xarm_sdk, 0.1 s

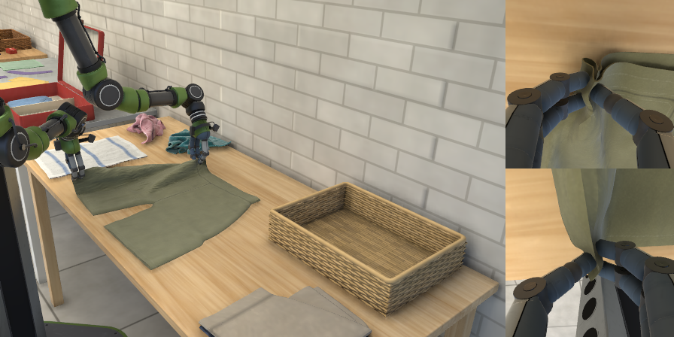R 59 260 72, 3 5 -100, 69 -72 -1, 0, tips 0 -2 144, 12 13 146, -12 12 146. L 433 491 52, -5 -6 -100, 69 -73 1, 0, tips 0 8 145, 12 -9 147, -12 -9 146. Base. Camera 783 -1193 777, -8 91 -41, 100 10 2
right.set_servo_cartesian([59.4, 260.2, 72.1, -179.2, -3.4, 43.6])
right.set_gripper_position(0)
right.move_thumb(0.0, -1.6, 143.6)
right.move_index(11.5, 12.8, 146.1)
right.move_middle(-11.5, 12.2, 145.9)
left.set_servo_cartesian([432.8, 490.8, 51.5, 179.5, 4.3, 43.3])
left.set_gripper_position(0)
left.move_thumb(0.0, 8.0, 144.7)
left.move_index(11.5, -8.6, 146.6)
left.move_middle(-11.5, -9.3, 146.0)
base.move(0.0, 0.0, 0.0)

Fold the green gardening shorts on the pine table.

right.set_servo_cartesian([75.8, 243.4, 94.4, -179.4, -3.6, 43.6])
right.move_thumb(0.0, 21.4, 129.0)
right.move_index(11.5, -8.2, 136.7)
right.move_middle(-11.5, -7.4, 137.3)
left.set_servo_cartesian([440.0, 483.1, 65.3, 179.4, 4.5, 43.3])
left.move_thumb(0.0, -17.7, 129.2)
left.move_index(11.5, 12.9, 135.4)
left.move_middle(-11.5, 10.9, 136.3)
base.move(0.0, -0.1, 0.0)
